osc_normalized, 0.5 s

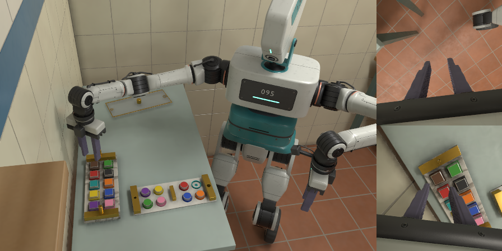R 499 -558 94, 0 0 -100, 10 99 0, 44. L 450 210 113, 0 0 -100, -100 3 0, 38. Base. Camera 1256 33 1014, -73 -22 -64, -32 94 5

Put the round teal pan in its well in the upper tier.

[-0.383, -0.247, 0.003, 0.002, -0.004, -0.576, 0.31, 0.000, 0.000, 0.000, 0.000, 0.000, 0.000, 0.41, 0.000, 0.000, 0.000]
